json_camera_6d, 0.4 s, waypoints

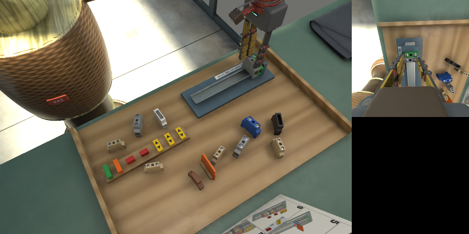R 218 -173 714, 8 52 85, 50 72 -49, 37. Camera 644, -5 -50 -87
{"arm": {"position": [0.218, -0.173, 0.714], "rotation": [0.862, -0.462, 0.207, 0.500, 0.715, -0.488], "gripper": 0.037}}

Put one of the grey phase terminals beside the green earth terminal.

{"arm": {"position": [0.215, -0.165, 0.730], "rotation": [0.863, -0.461, 0.208, 0.500, 0.718, -0.484], "gripper": 0.027}}
